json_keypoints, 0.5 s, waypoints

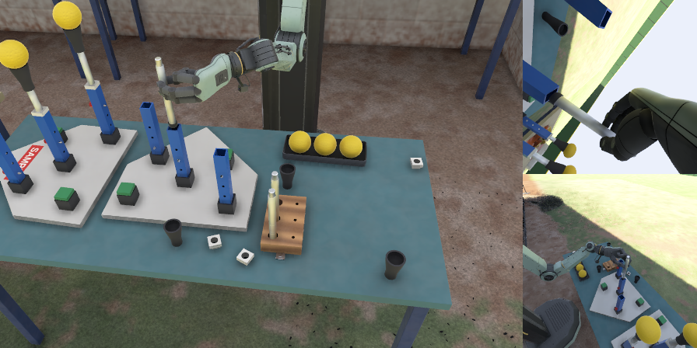R 567 -427 377, -24 -97 -1, 97 -24 0, 14, tips 20 40 148, 31 73 150, 8 73 149, -13 51 67. Base. Camera 1535 -266 991, -71 5 -71, 10 99 -3
{"arm": {"points": [595.6, -310.3, 378.3, 550.1, -422.6, 377.0, 583.5, -430.9, 377.0], "thumb": [20.0, 39.8, 148.3], "index": [30.9, 73.1, 149.5], "middle": [7.9, 73.4, 149.2], "ring": [-13.5, 51.3, 67.4]}, "base": [0.0, 0.0, 0.000]}

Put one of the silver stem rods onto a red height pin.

{"arm": {"points": [594.8, -309.6, 367.9, 556.7, -423.8, 367.0, 576.3, -428.6, 367.0], "thumb": [21.8, 57.3, 143.0], "index": [29.5, 64.1, 146.7], "middle": [7.4, 65.4, 146.2], "ring": [-13.5, 51.3, 67.3]}, "base": [0.2, 0.0, 0.000]}
